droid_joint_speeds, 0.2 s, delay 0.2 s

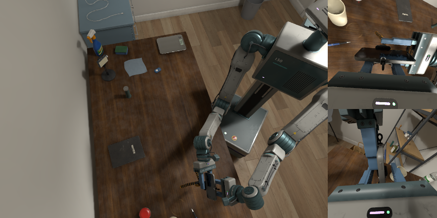R joints 34 -5 86 -144 62 -70, 794 -84 228, 73 58 -36, 67 -54 51, 45. L joints 60 -15 50 27 -95 -27, 784 -57 239, 10 -60 -79, -73 -58 36, 42. Torso joints 727. Camera 951 -228 1264, -35 -23 -91, -54 84 -1

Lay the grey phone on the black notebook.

[-0.17, 0.27, 0.52, 0.18, 0.27, 0.30, 0.59, 0.01, 0.01, -0.02, 0.01, 0.01, -0.01, 0.71, 0.000]
